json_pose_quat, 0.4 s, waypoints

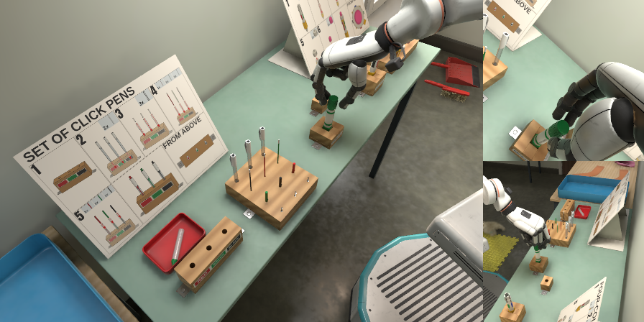R 541 238 148, 1 0 -100, 87 49 0, 28, tips 22 42 177, 34 91 178, 8 92 179, -14 57 93, -30 56 84. Camera 55 743 733, 57 -26 -78, -47 -88 -5
{"arm": {"position": [0.541, 0.238, 0.148], "rotation": [0.004, 0.503, 0.864, 0.000], "gripper": 0.028, "thumb": [0.022, 0.042, 0.177], "index": [0.034, 0.091, 0.178], "middle": [0.008, 0.092, 0.179], "ring": [-0.014, 0.057, 0.093], "little": [-0.030, 0.056, 0.084]}}

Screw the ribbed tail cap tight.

{"arm": {"position": [0.542, 0.237, 0.148], "rotation": [0.002, 0.289, 0.957, 0.002], "thumb": [0.022, 0.042, 0.176], "little": [-0.030, 0.055, 0.083]}}
